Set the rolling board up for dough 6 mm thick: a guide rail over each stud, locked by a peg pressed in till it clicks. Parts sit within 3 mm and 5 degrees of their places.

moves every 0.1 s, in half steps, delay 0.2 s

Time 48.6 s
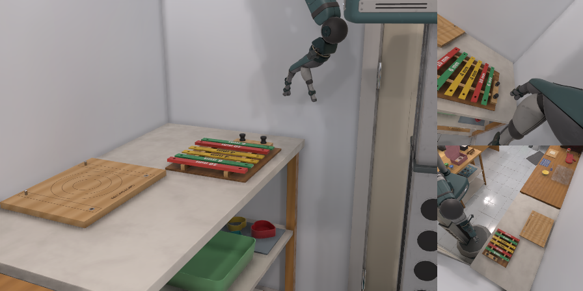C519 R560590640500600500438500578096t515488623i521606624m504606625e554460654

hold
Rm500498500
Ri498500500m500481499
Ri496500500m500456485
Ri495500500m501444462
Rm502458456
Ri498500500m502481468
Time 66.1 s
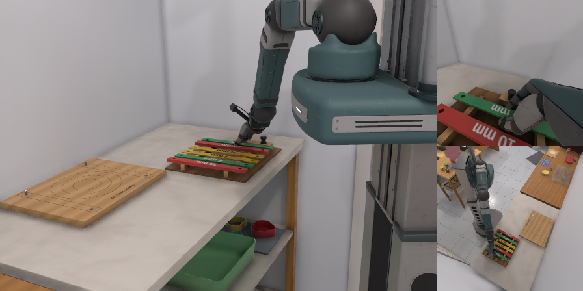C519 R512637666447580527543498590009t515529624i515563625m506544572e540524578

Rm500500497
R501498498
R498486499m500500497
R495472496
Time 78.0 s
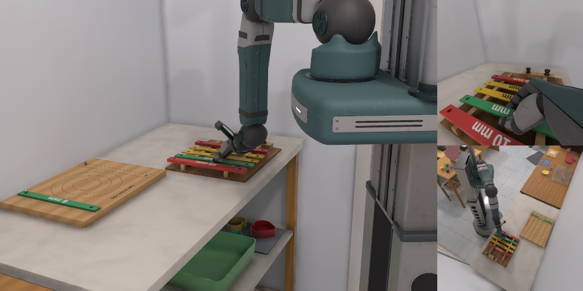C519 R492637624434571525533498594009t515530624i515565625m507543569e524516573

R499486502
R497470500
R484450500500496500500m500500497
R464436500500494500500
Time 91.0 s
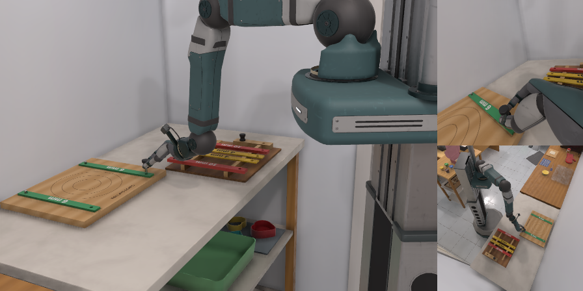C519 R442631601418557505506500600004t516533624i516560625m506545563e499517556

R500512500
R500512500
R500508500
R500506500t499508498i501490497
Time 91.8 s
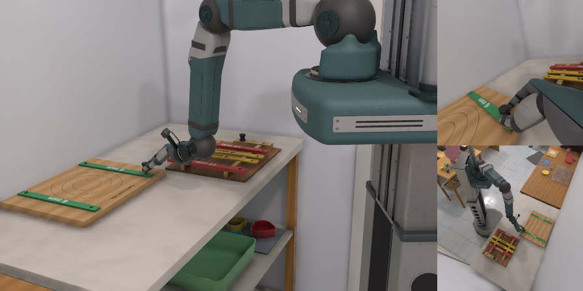C519 R442633601418557505506500600004t517533624i516559625m506545562e499520556

R500514497t501526489i505475488
R501518498t500526489
R501518498
R502524497
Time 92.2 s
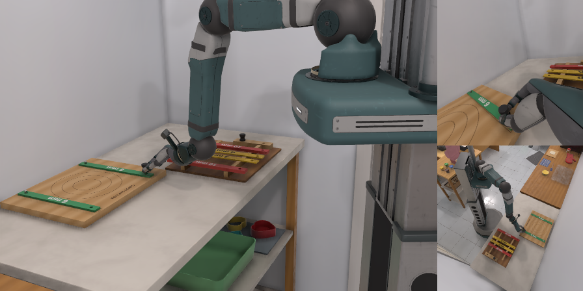C519 R442634601418557505505500600003t517534624i516558625m506545563e498521556

R502526497
R502528497
R502528497
hold
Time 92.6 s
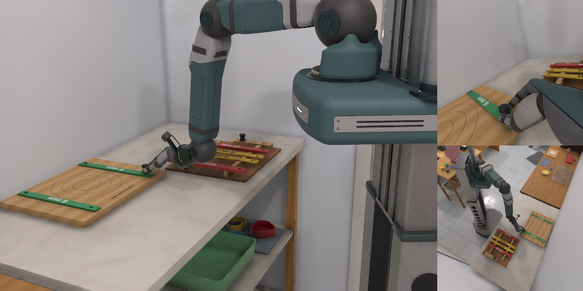C519 R442635601417556505506499600002t520535623i516559625m506545563e499523556

hold
R502530494
R502534494
R502536494
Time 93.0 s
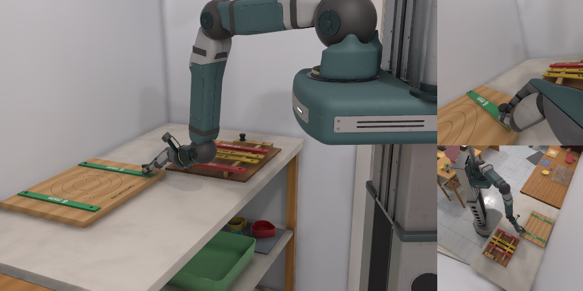C519 R442636601417556506506499600002t521535623i516559625m506545563e499524556

R503536492t497525489m500500499
R503536492
hold
hold
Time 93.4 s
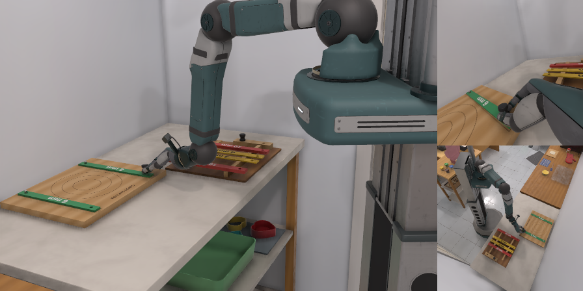C519 R442636601417555506506498600001t523535623i516559625m506545563e499525556

Rt496526488i505473487
R503536490t496527488
Ri505472487
R503536487
hold
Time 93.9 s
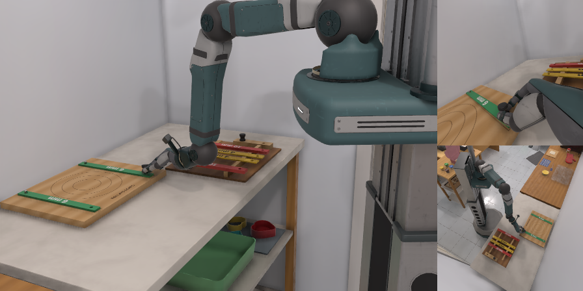C519 R442636601417555506506498600001t524536623i517559625m506545562e499525556

R502536484
hold
R502538484495498493500
hold
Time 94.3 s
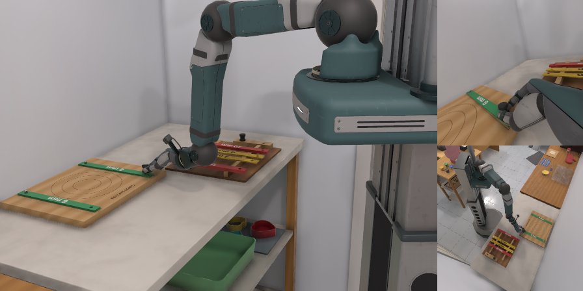C519 R442636601417555506506498600000t524537623i517561625m506545562e499525556

hold
hold
R500528487
R499520489
R498510493
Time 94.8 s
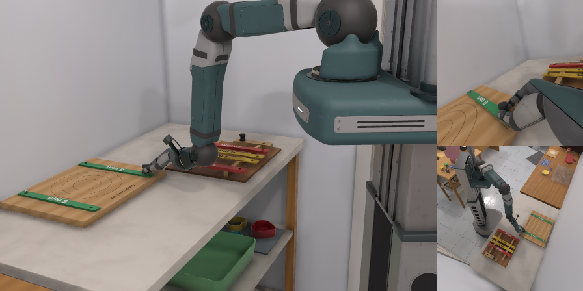C519 R442636601417555506506497600000t524538623i518561626m506545562e499525556

R497500495
R497496498495500496500
R496494499t499519492i503476490
Rt501507498i501492498
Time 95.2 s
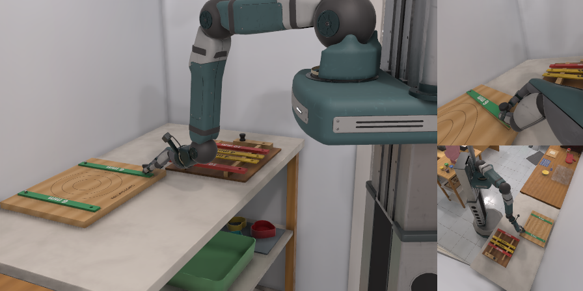C519 R442635601418557505505499600000t521538623i516561626m506545562e499523556

Rt502500500i499501500
R499498502t502499499i497504500
Rt502497499i499505499
Rt498488500i498510499m500499505
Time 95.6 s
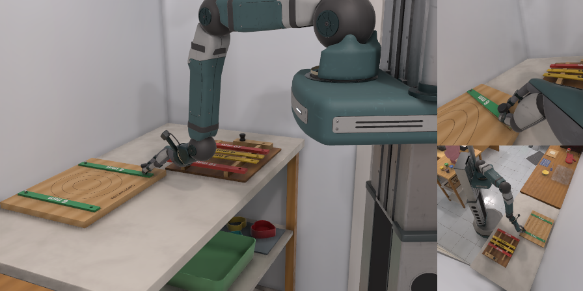C519 R442635600418558504505500600003t520535624i517563626m506545562e498521556

Rt496487501i498508499m500499506
Rt495491501i498504500m500501507
Rm500500506
Rm500500505
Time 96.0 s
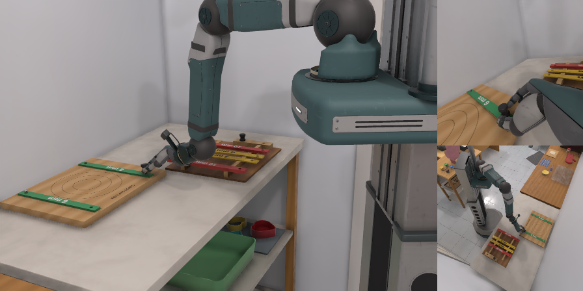C519 R442635600418558504505500600016t519526623i516571625m506544566e498521556

R500498500t499496500i500503500m500499504
R500490500
R500480500501498498500
R498470499509492489500
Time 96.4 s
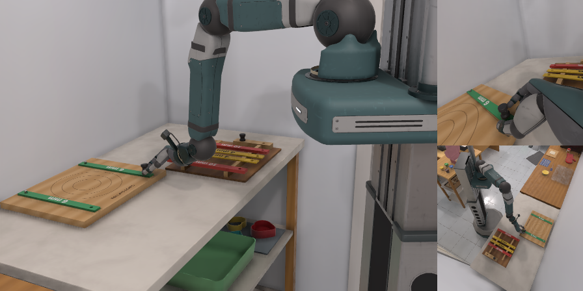C519 R442634601418558504505500600022t516521624i515573625m507544573e498520556

R497466500517486478500
R496472499525478468500
R496480499531472461500
R494486498532468456500
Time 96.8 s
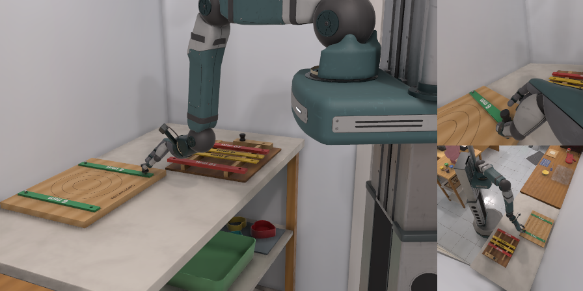C519 R442629601423564504500493600025t515519624i515574625m507544574e499514555

R493486499532466456500
R491486498533466457500
R492488497532466459500
R495488496530468462500
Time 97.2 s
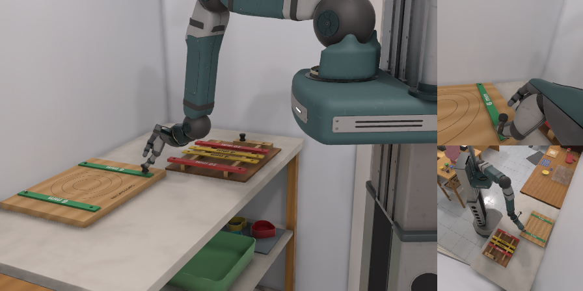C519 R442626601444583506473475593025t515519624i515574625m507544574e499507554

R495488496526472467500
R494490498518478476500
R494496498511486486500
R497498498505494494500
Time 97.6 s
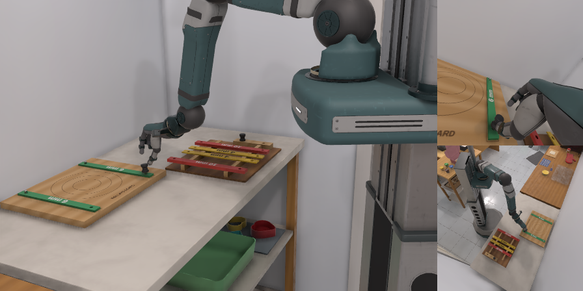C519 R441624600466593516445467577025t515519624i515574625m507544574e498502553

hold
hold
hold
Rt504502501i500504500m500500502
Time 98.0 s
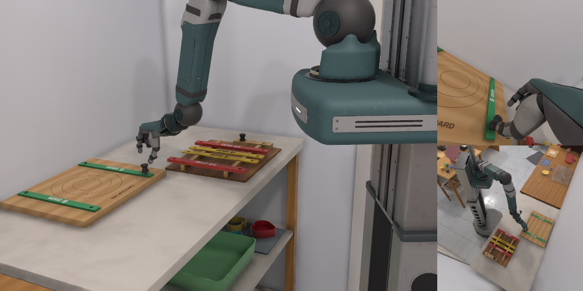C519 R441623600471594519438467571025t515519624i515574625m507544574e498501552

Rt529517498i501519499m499499515
Rt549538486i504542492m497528545
Rt548557468i509558477m497581544
Rt521564456i509548475m499602516
Rt491554460i508527481m501579488
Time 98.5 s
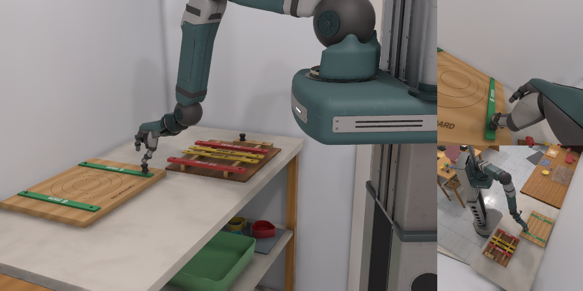C519 R441623600471594519438467571021t543533623i516594624m505544593e498501552

Rt489529477i504509491
Rt494509493i501499501m500508493
Rt499493506i494479517m499481511
Rt493479513i491447527m499433515
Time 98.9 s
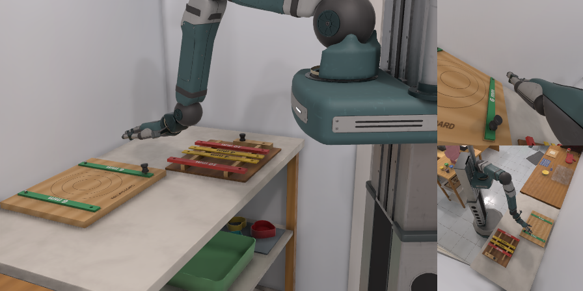C519 R441623600471594519438467571028t562600576i526641600m504646610e498501552

Rt482466513i492422520m501404483
Rt469457502i497433507m503421457
Rt469462493i500461498m502462456
Rt478474493
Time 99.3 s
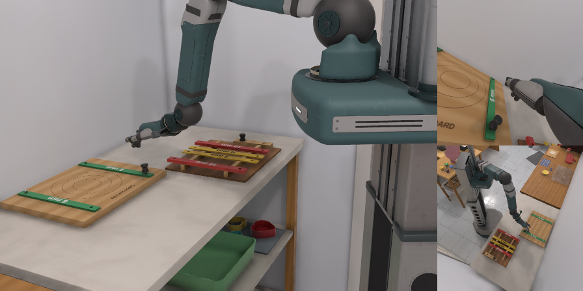C519 R441623600471594519438467571000t553583588i517591628m504581622e498501552

Rt491490496m500498493
Rt496495497i500495499m500500495
R499502502t498498498
R499506502i500496499
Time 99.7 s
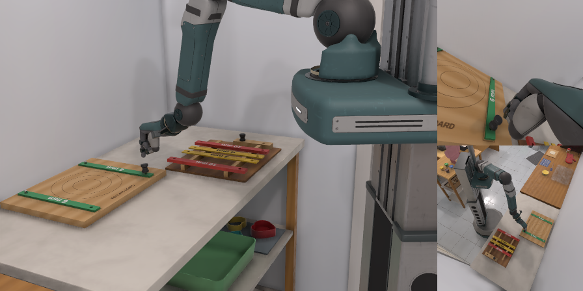C519 R441623600471594519438467571000t523546582i517553626m506543578e498501552

R498512503
R496516505
R496516505
R499510504
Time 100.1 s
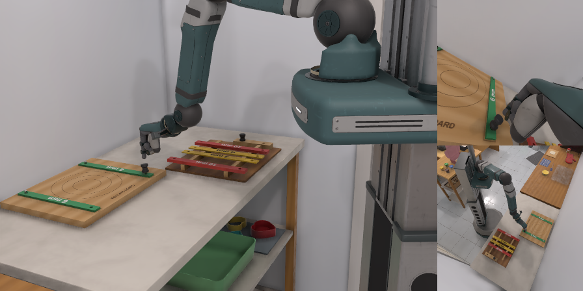C519 R441624601471594519438467571000t521544580i517549625m506544575e498502552

R500506503
R500502500
hold
hold
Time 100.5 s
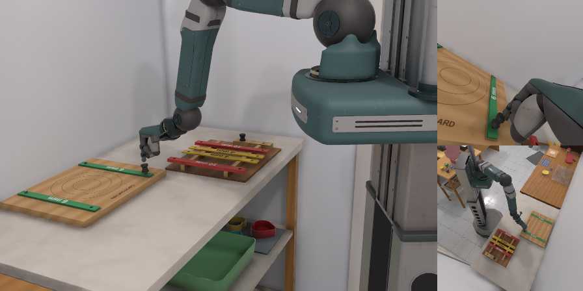C519 R440627601471594519438467571000t521544580i517548625m506544575e498505553

hold
R500504500
R500510500
R501512498
R502508497
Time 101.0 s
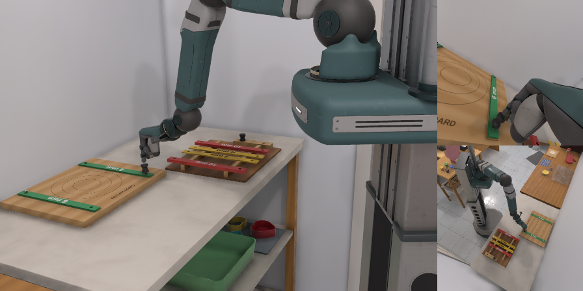C519 R440628601471594519438467571000t521544580i517548625m506544575e498505553

R502506497
R504508495
R505510494
R508512493i500498499
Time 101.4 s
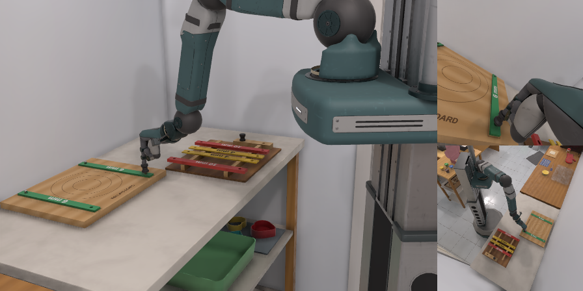C519 R440629601471594519438466571000t521544580i517549625m506544575e497506553

R507518495
R504522495
R504526495
R505532494
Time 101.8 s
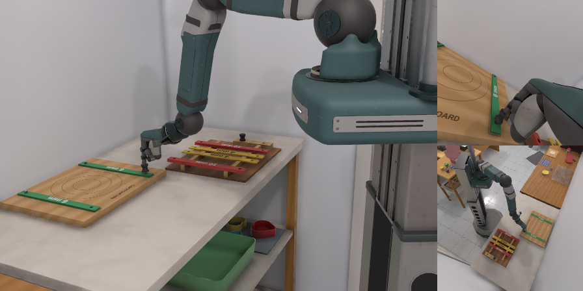C519 R441629601470593520439465571000t521544580i516554626m506544575e497507553

R505536494i501492498
R505540494i502491497
R505542494i502490497
R505542494i502489497
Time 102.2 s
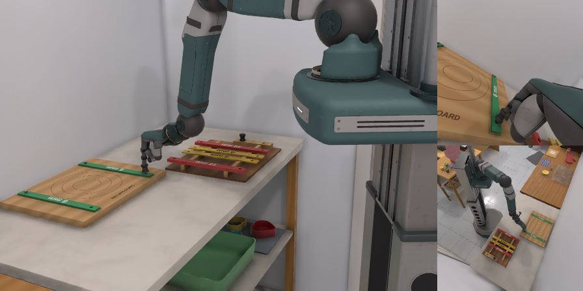C519 R441630600469593521439464571000t521544580i516556627m506544575e497508553

Ri502486496
hold
Ri502484495
Ri503484495
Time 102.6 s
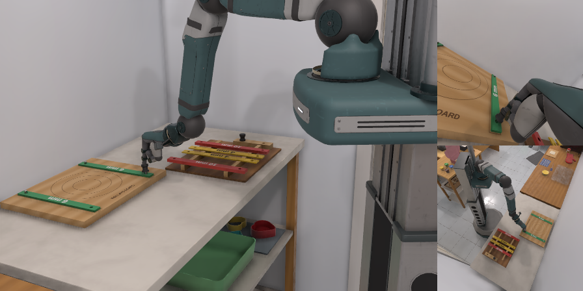C519 R441630601468592521439463571000t521544580i516557627m506544575e497509553

R505542491i503484495
R506542489i503483494
R507544488i503482493
R507546485i503478492
R507548485i504476491
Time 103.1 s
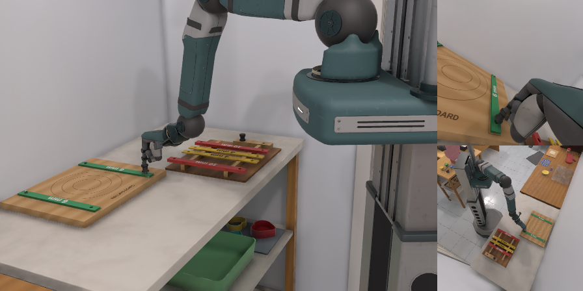C519 R441630601468592521440463571000t521544580i516555627m506544575e497509553

R507550485i503475490
R507546488i502481492
Ri504483492
R510548487
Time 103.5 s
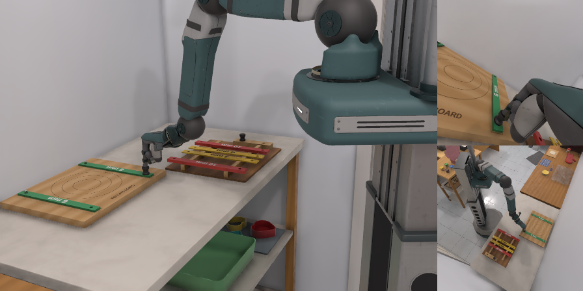C519 R441630600468592521439463570000t521544580i517547624m506544575e497509553

R510548487i503483492
Ri503485493
R509550489
hold
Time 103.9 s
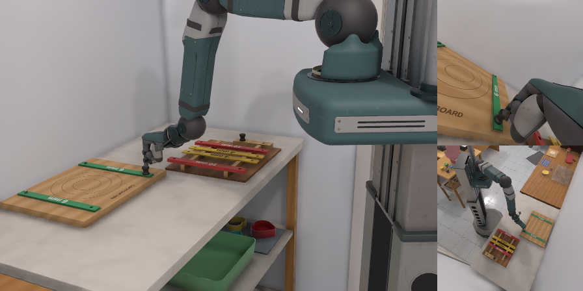C519 R442630599468592521439463570000t521544580i517547624m506544575e497509553

Ri503485493
hold
hold
R505538494i503484493
R504526495
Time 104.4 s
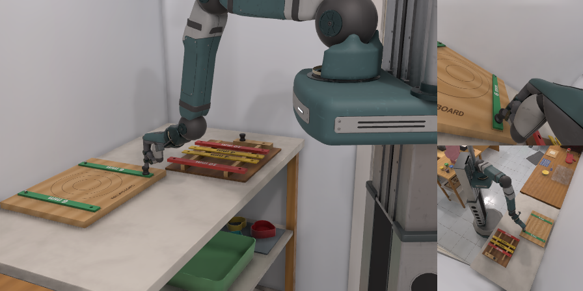C519 R442630599468592521439463570000t521544580i517548625m506544575e497509553

R498508499
R498492499
R496476502i503486493
R494464508i500498499
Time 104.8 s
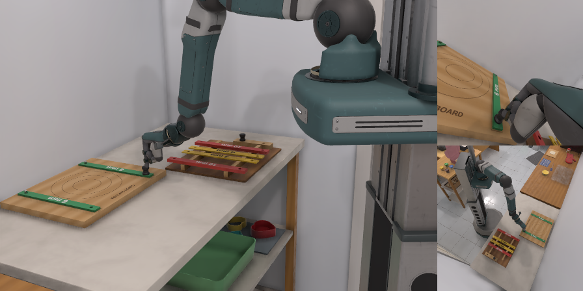C519 R442630599470594519438466571000t521544580i518542622m506544575e497507553

R495470506i499506503
R498482503
R499492502i499506502
Ri500502501
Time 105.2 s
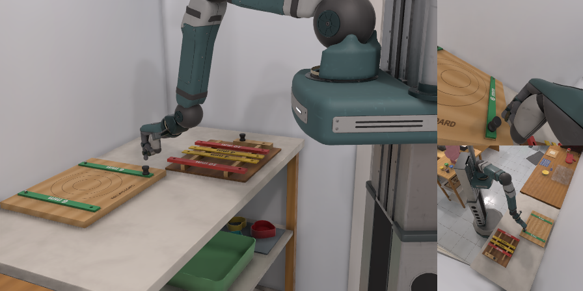C519 R441624600471594519438467571000t521543580i518543623m506544575e498502552

hold
hold
Rt500501502i499504501
Rt499499515i497518504
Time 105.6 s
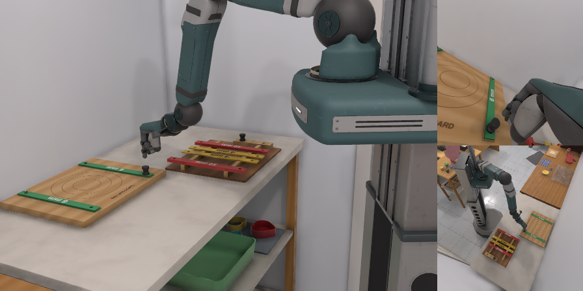C519 R441623600471594519438467571000t521544580i518546624m506544575e498501552

Rt497483537i497539504
Rt495455542i497550501
Rt495446527i499545496
Rt497460508
Rt499480498i501514496
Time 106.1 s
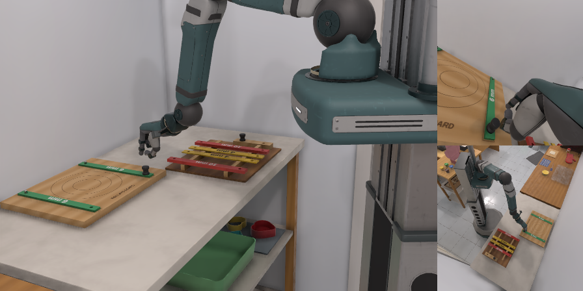C519 R441623600471594519438467571031t517519623i515585628m506544575e498501552

hold
hold
hold
R500502500498502503500t500504501i500497500
R501504498494508508500t500511501i500489500
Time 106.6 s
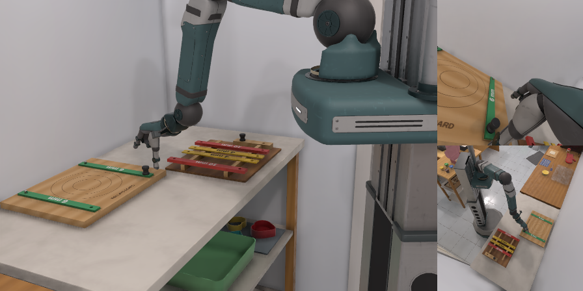C519 R441623600471594519438467571069t515488623i515601625m506544575e498501552

R503506500489512514500t500515501
R504508501485516519500t500513500
R503508502483520522500t500511500i500492499
R503508502482520524500t500512500i500488500
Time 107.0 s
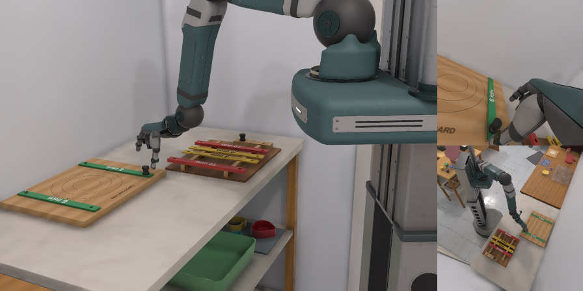C519 R441624600464592514447467578049t515503625i516590625m506544575e498502553

R504508501482520524500t500513500i500488500
R504508501482520524500t500511500i500488500
R504508501482520524500t500509500i500495500
R504506501482518524500t500507500i500495500
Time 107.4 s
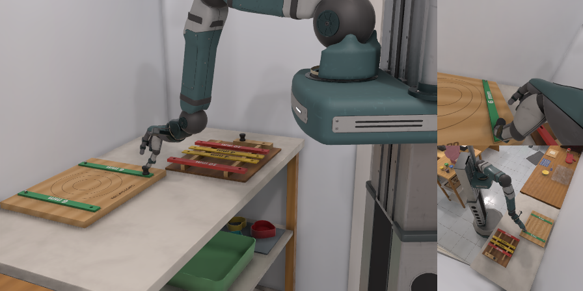C519 R441626600450586508465471589029t515516625i516577625m506544575e499506554

R504506501482518524500t500502500i500497500
R504508501482518524500t500499500i500499500
R504508501482518524500t500504499i500494499m500500499
R503508502482518524500t500501500i499500500
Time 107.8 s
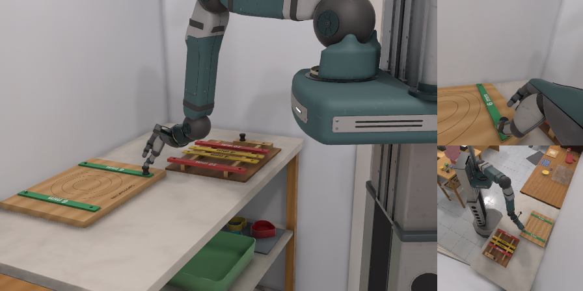C519 R442627600438579505481479596021t515522625i516572625m506544575e499508554

R502508501482518524500t500507499i500493499m500500499
R503510500483516525500t499500500i500501500m500500501
R503512500483516525500t500499500i500501500m500500501
R503514500483514522500
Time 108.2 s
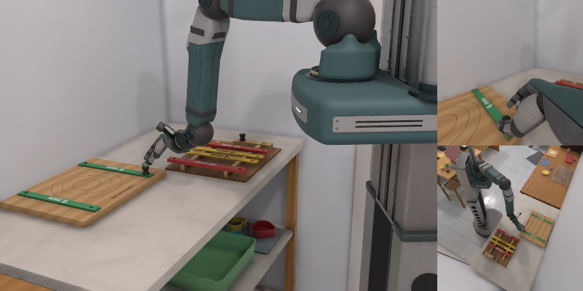C519 R441628600426567504496490599016t515525624i515569625m506544574e499512555

R503520500489510514500
R503526500
R502528501
R500524500
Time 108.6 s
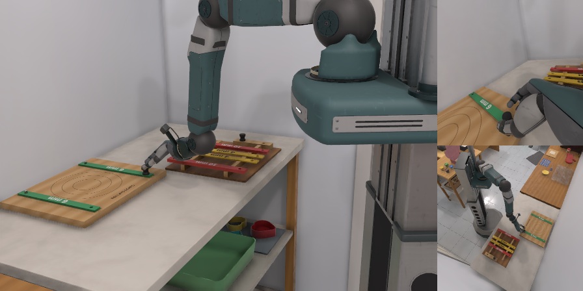C519 R442631600418557504505500600019t515523624i516571625m506544575e498517555

R500516500
R500510500
hold
hold
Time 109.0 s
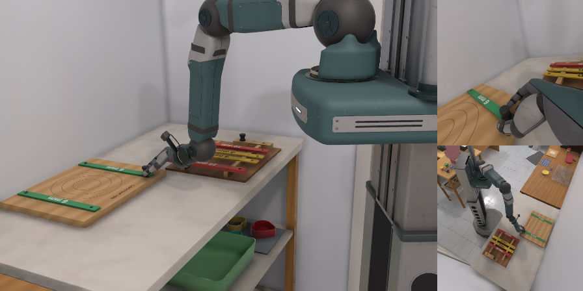C519 R442636600418557504505500600019t515523624i516571625m506544575e498522556

Rt500504500i500496500
hold
Rt500504500
Rt500504500i500496500
Ri500496500
